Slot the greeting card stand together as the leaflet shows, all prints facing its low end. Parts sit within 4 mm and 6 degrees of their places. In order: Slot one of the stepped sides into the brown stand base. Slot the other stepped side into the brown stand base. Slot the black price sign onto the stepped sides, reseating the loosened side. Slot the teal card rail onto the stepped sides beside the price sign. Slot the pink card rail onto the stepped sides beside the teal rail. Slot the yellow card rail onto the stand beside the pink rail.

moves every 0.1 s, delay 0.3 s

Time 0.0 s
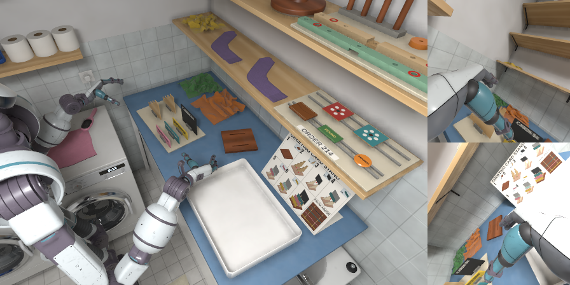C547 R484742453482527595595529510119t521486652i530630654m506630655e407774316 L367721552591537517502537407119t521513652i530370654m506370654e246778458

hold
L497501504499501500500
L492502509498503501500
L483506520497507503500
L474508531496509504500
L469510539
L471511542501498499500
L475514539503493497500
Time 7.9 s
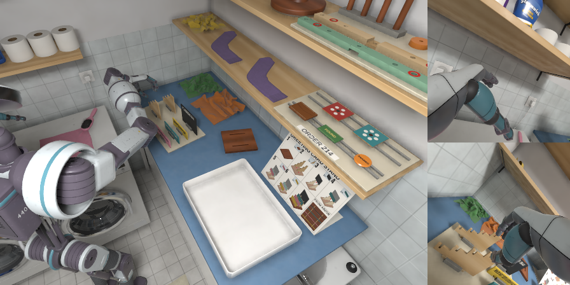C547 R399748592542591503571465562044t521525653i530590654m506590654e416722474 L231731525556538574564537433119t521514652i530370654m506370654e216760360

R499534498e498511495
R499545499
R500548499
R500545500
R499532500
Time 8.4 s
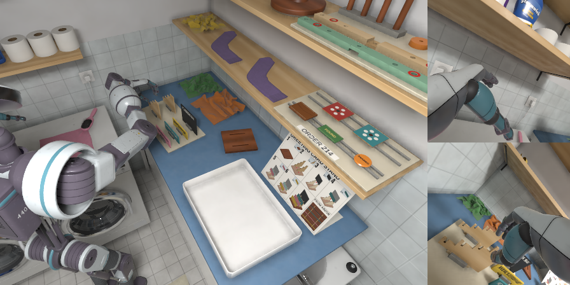C547 R399760591543590503571465561044t521525653i530590654m506590654e415726472 L231730525556538574564537433119t521514652i530370654m506370654e216760360

R500520500
R500510499
hold
hold
hold
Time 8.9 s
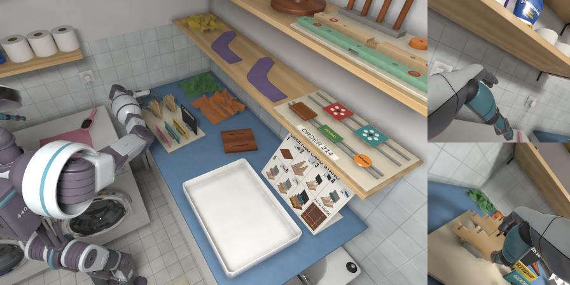C547 R399775591543590503571465561044t521525653i530590654m506590654e411731470 L231730525556537574564537433119t521514652i530370654m506370654e216760360

Rt501510500i500495501m500495500
Rt500512500
Rt502518497i500494500
Rt502518496i500494499
Rt503517496
Rt502514497
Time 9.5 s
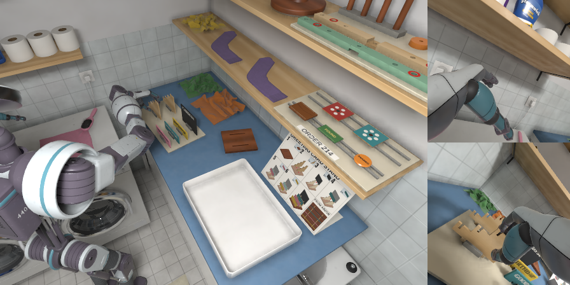C547 R399775591542591503571465562033t522533654i530587655m506587654e411732470 L231731525556538574564537433119t521514652i530370654m506370654e216760360

Rt502513497
Rt502513496
Rt502513495
Rt502514494i499498500
Rt501515493i499494499
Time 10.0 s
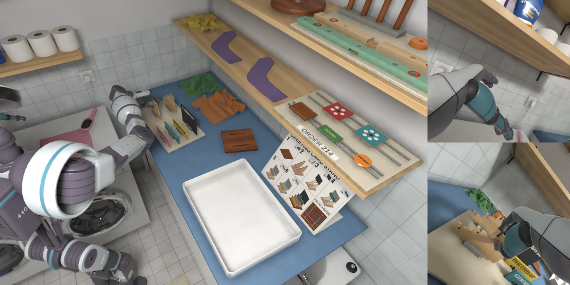C547 R399775591542591503571465562005t526558648i530581655m506585654e411732470 L231730525556538574564537433119t521514652i530370654m506370654e216760360

Rt501515492i499492499
Rt501515492i500491498m500498500
Rt501515492i500489498m500497500
Rm500495500
Rt500514492m500494498
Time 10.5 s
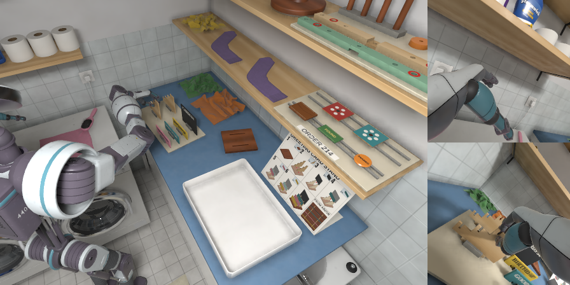C547 R399775591542591503571465562000t526566646i529586656m506587655e411732470 L231730525556537574564537433119t521514652i530370654m506370654e216760360

Rm500492497
Rt499514492
hold
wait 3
R500492500
R500484500
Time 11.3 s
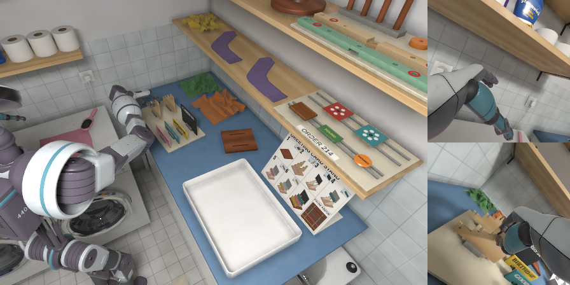C547 R399775591542591503571465562000t525567646i529586656m505586655e411732470 L231730525556537574564537433119t521514652i530370654m506370654e216760360

R500478501
R500478500e506490504
R500484500
R500491500
R499498500
hold
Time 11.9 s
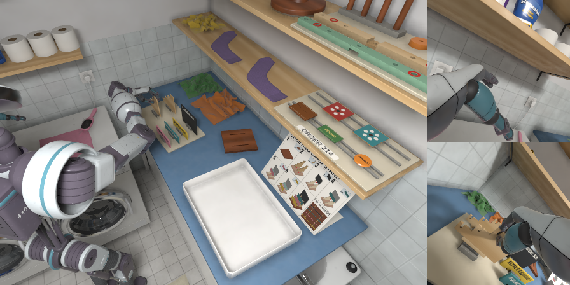C547 R399766591542590503571465561000t525567646i529586656m505585655e414728471 L231730525556537574564537433119t521514652i530370654m506370654e216760360

hold
hold
R500492500
R501481500499499500500
R503464501499496501500
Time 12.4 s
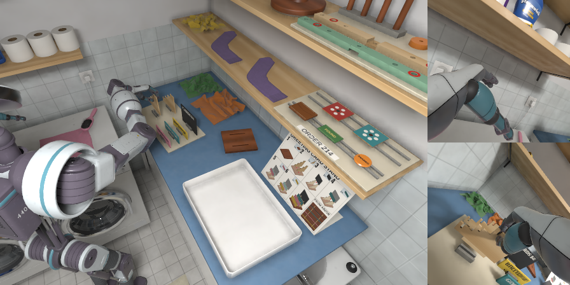C547 R399765591542591503571465561000t525567646i529586656m505585655e414728471 L231730526556537574564537433119t521514652i530370654m506370654e216760360

R505454501498494501500
R511447501498493501500e524481504
R517447502498492501500e528479503
R528451503498491501500
R536458503498490501500
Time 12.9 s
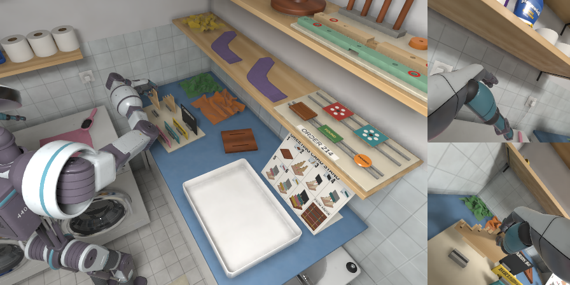C547 R400749591541591504567467567000t525567646i529586656m505585655e421722473 L231730526556537574564537433119t521514652i530370654m506370654e216760360

R546470501498490501500
R552480499498490501500
R556491497498490501500e546497480
R557498495498489501500e548499475
R557505492499488501500e547503471
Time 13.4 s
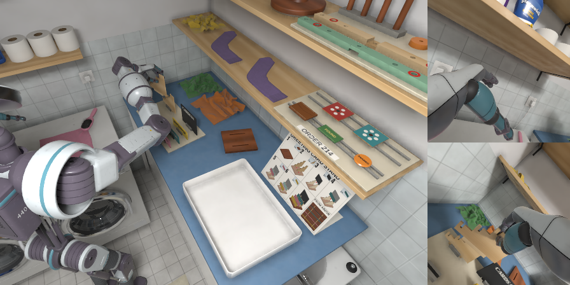C547 R415729593540592507556470577000t525567646i529586656m505585655e435716471 L231731525556537574564537433119t521514652i530370654m506370654e216760360

R557509490499488501500e545505467
R556512488499488501500e543506465
R555514486500488501500e541505463
R554516485500488501500e540505460
R554516483501487501500e538503459
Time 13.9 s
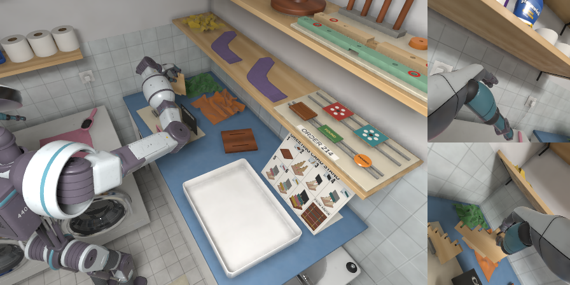C547 R447729590537592512538473589000t525567646i529586656m505585655e463716455 L231730525556537574564537433119t521514652i530370654m506370654e216760360

R553519482501487502500e536503458
R553518480501487502500e533500458
R552519479501487502500e531498459
R553518478502487502500
R552520477502488502500
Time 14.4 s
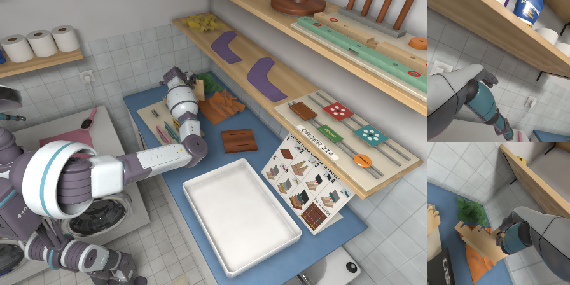C547 R474737583532592520517473595000t525567646i529586656m505585655e482718435 L231730525556537574564537433119t521514652i530370654m506370654e216760360

R552518476502488502500
R551517476502488503500
R551518474501488503500
R551518473501489503500
R551517472502490503500
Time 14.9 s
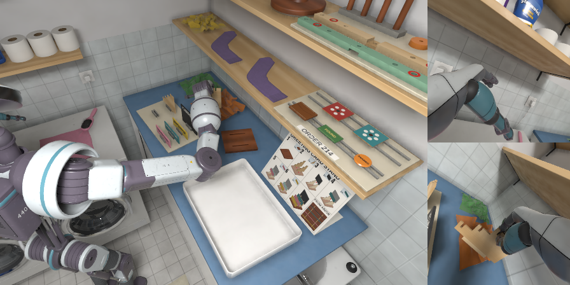C547 R501746572525592529496471596000t525567646i529586656m505585655e495715416 L231730525556537574564537433119t521514652i530370654m506370654e216760360

R550518472502490503500
R549518472501491502500
R548519471501493501500
R545520472500496501500
R537523476500498501500
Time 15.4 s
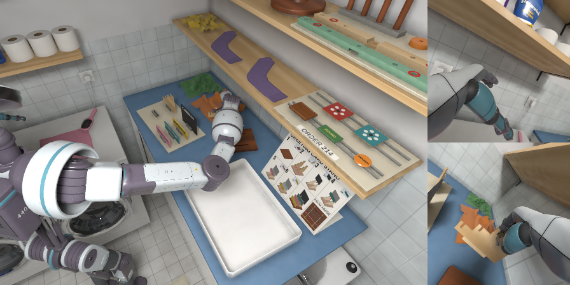C547 R526754559514592536478468592000t525567646i529586656m505585655e500713405 L231730525556537574564537433119t521514652i530370654m506370654e216760360

R527525482
R515524490
R505518497
R499510501
R500504500
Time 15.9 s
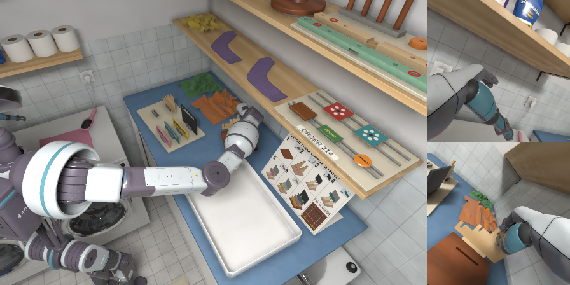C547 R545766547511592537474466590000t525567646i529586656m505585655e499718404 L231730525556538574564537433119t521514652i530370654m506370654e216760360

hold
hold
R500500500
hold
hold
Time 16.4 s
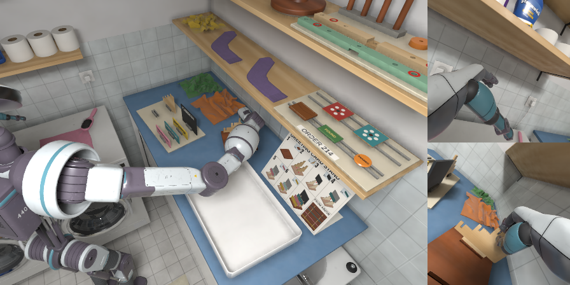C547 R545770547511592537474467591000t525567646i529586656m505585655e498719404 L231730525556537574564537433119t521514652i530370654m506370654e216760360

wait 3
R499501500500500499500e501497499
R498503501501500498500e502499499
R498504501
R499507500
R500504501
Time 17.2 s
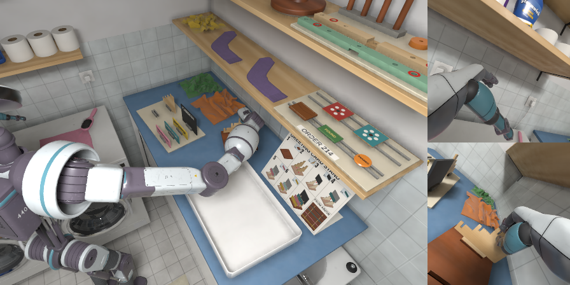C547 R545770547512592538473467590000t525567646i529586656m505585655e498718404 L231730525556537574564537433119t521514652i530370654m506370654e216760360

R500503500
R499504500500499500500
R500503500
R500504500
R500506500
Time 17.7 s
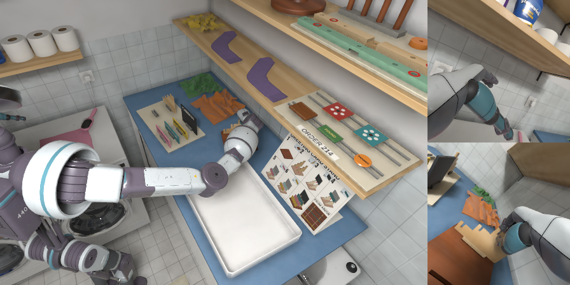C547 R545773547512592538473466590000t525567646i529586656m505585655e498720404 L231731525556538574564537433119t521514652i530370654m506370654e216760360

R500506500
R500506500
R500506500
R500506500
R500504500
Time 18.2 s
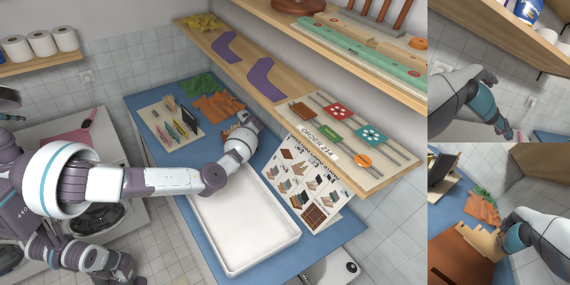C547 R545775547512592538472466590000t525567646i529586656m505585655e497721405 L231730525556538574564537433119t521514652i530370654m506370654e216760360

hold
hold
Rt494483506i500508500m500507500
Rt494480507i500507500m500506499
R500502500t495479508i500507500
Rt497483504m500505500
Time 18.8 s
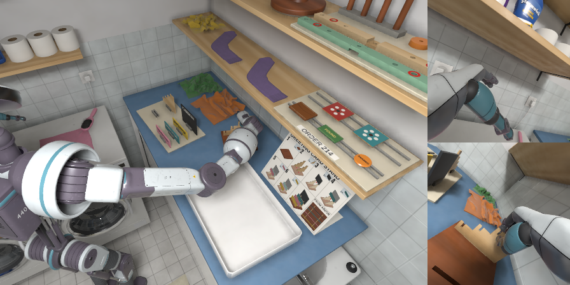C547 R545777547512592538472466590000t525567646i529586656m505585655e496722406 L231731525556537574564537433119t521514652i530370654m506370654e216760360

Rt497489501i500500499m500503501
Rt498494500
Rt499499499m501500500
hold
hold
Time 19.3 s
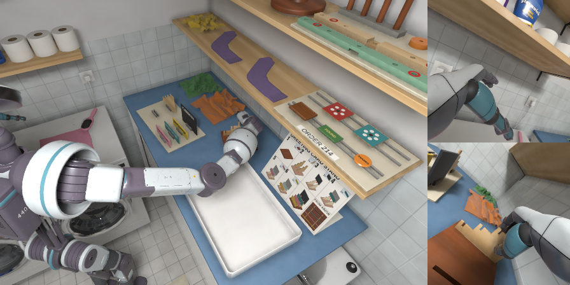C547 R545777547512592538472466590033t518540654i529593655m505594654e496722406 L231730525556537574564537433119t521514652i530370654m506370654e216760360

hold
R499492500
R498482500500501500500
R492468500500503501500
R483461500501506502500
R470466503501508502500e516479474
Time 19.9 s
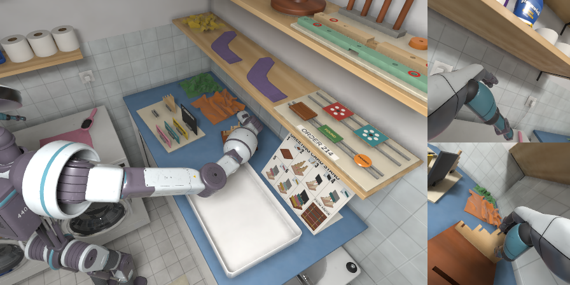C547 R545774547513592538473466590032t517540653i529593655m506593654e497720404 L231730526556537574564537433119t521514652i530370654m506370654e216760360

R457478507502510503500e511487479
R450488513502511503500e502501488
R451492516502511503500e496511497
R451493520502512504500
R450496522502514504500
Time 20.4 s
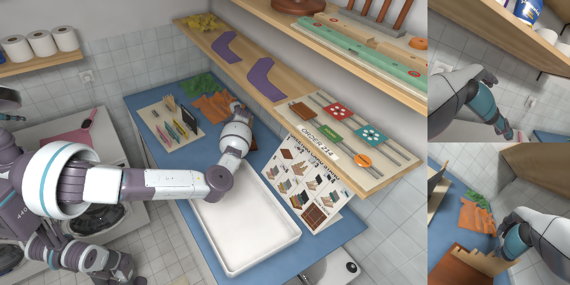C547 R531760549515592537486465592032t517540653i529593655m506594654e503713395 L231730525556537574564537433119t521514652i530370654m506370654e216760360

R449494525503515504500
R450495525503516503500
R450496527503516503500
R450495528502517503500
R451496529502517504500
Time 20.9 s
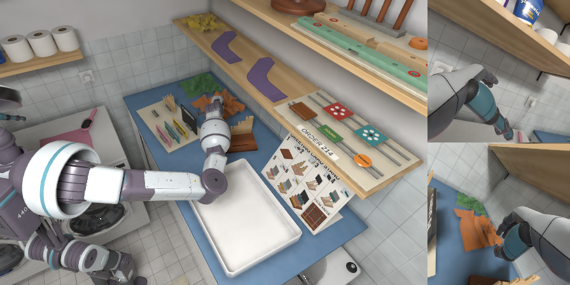C547 R503757560518591537514461591032t517540653i529593655m506594654e494727402 L231730525556538574564537433119t521514652i530370654m506370654e216760360

R451495529502517504500e459524545
R452495530501517503500e457518547
R452494530501516503500e454513549
R451495531501516503500e451509549
R451495531501516503500e451503548
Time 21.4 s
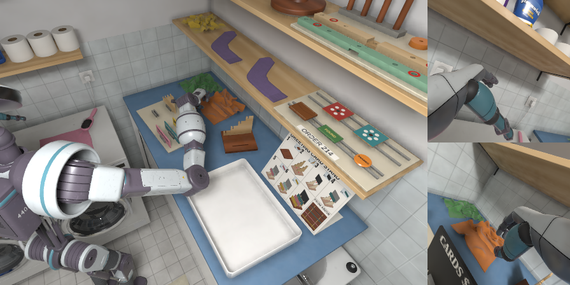C547 R478754574521591534543460581032t517540653i529593655m506594654e474742423 L231731525556538574564537433119t521514652i530370654m506370654e216760360

R451495531501515503500
R452493531501514503500
R452493531500513503500
R452493531500513503500e452481544
R452493530500511502500e458475541
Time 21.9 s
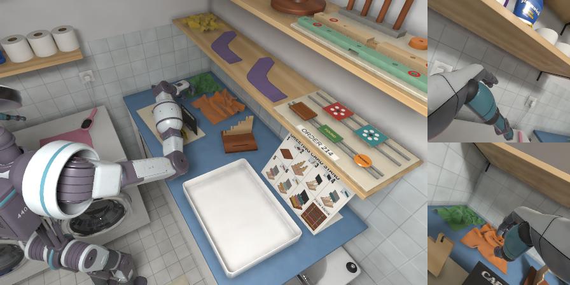C547 R453751590523592531566461565032t517540653i529593655m506594654e448743446 L231730526556538574564537433119t521514652i530370654m506370654e216760360

R452494529500508501500e458475536
R456500526500504501500e461480528
R462506521
R476512512
R489514505500500500500
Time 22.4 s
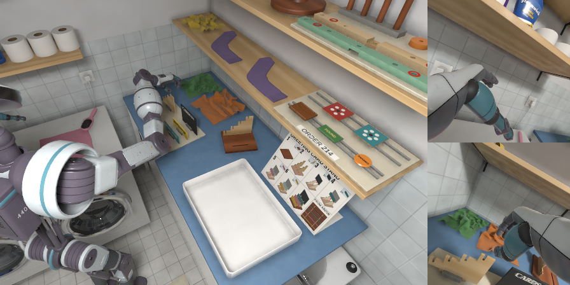C547 R428748604524593528577464552032t517540653i529593655m506594654e425733465 L231731526556538574564537433119t521514652i530370654m506370654e216760360

R499511501
R500506500
hold
hold
R500500500
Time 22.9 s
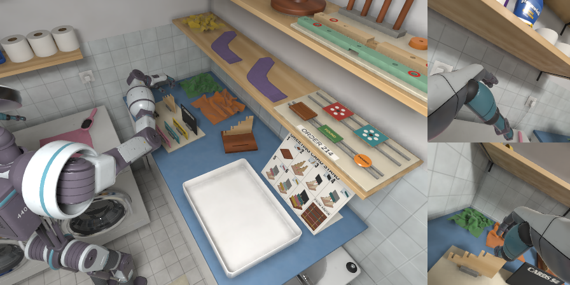C547 R422753607524593527577464552032t517540653i529593655m506594654e419732468 L231730525556538574564537433119t521514652i530370654m506370654e216760360

hold
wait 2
R500506499
R500515498500501500500
R500528498
R499536500
